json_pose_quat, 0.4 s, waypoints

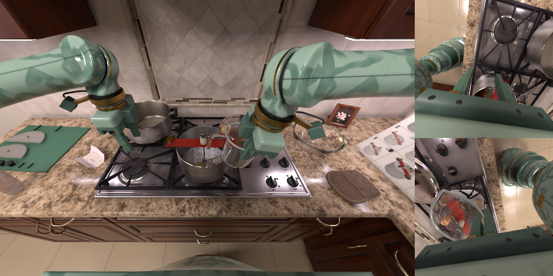R 340 -100 309, 12 14 -98, -99 6 -12, 4. L 400 225 297, 0 0 -100, 100 -2 0, 50. Base. Head 0 45. Camera 113 0 593, 71 0 -71, 0 -100 0
{"right": {"position": [0.340, -0.100, 0.309], "rotation": [0.094, -0.686, 0.721, 0.010], "gripper": 0.004}, "left": {"position": [0.400, 0.225, 0.297], "rotation": [0.001, -0.713, -0.701, 0.000], "gripper": 0.050}, "base": [0.000, 0.000, 0.000], "head": [0.001, 0.785]}

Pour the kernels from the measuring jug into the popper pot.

{"right": {"position": [0.340, -0.200, 0.308], "rotation": [0.066, -0.699, 0.712, -0.019], "gripper": 0.000}}
